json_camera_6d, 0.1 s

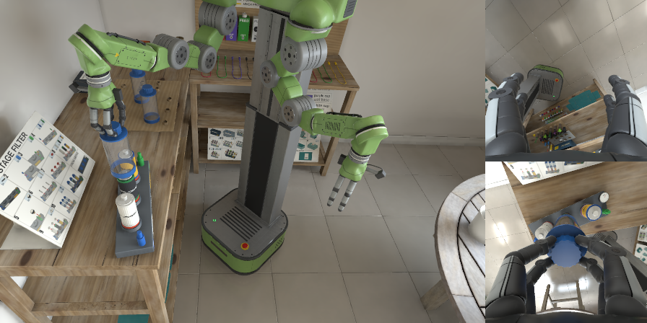R -392 -102 927, -8 73 68, 12 -67 73, 27, tips 19 -21 145, 18 21 146, -18 23 145, -18 -23 146. L 333 97 1025, -8 73 68, -52 55 -65, 126, tips 18 74 147, 18 -74 147, -18 -74 147, -18 74 147. Base. Camera 965, 8 -73 -68
{"right": {"position": [-0.392, -0.102, 0.927], "rotation": [-0.990, -0.135, 0.035, 0.117, -0.670, 0.733], "gripper": 0.027, "thumb": [0.019, -0.021, 0.145], "index": [0.018, 0.021, 0.146], "middle": [-0.018, 0.023, 0.145], "ring": [-0.018, -0.023, 0.146]}, "left": {"position": [0.333, 0.097, 1.025], "rotation": [0.851, 0.406, -0.334, -0.520, 0.555, -0.650], "gripper": 0.126, "thumb": [0.018, 0.074, 0.147], "index": [0.018, -0.074, 0.147], "middle": [-0.018, -0.074, 0.147], "ring": [-0.018, 0.074, 0.147]}, "base": [0.000, 0.000, 0.000]}

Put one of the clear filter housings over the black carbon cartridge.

{"right": {"position": [-0.391, -0.100, 0.928], "rotation": [-0.990, -0.135, 0.035, 0.117, -0.670, 0.733], "gripper": 0.012, "thumb": [0.019, -0.011, 0.141], "index": [0.020, 0.004, 0.140], "middle": [-0.016, 0.003, 0.138], "ring": [-0.016, -0.001, 0.138]}, "left": {"position": [0.333, 0.097, 1.025], "rotation": [0.851, 0.406, -0.334, -0.520, 0.554, -0.650], "gripper": 0.126, "thumb": [0.018, 0.074, 0.147], "index": [0.018, -0.074, 0.147], "middle": [-0.018, -0.074, 0.147], "ring": [-0.018, 0.074, 0.147]}, "base": [0.000, 0.000, 0.000]}
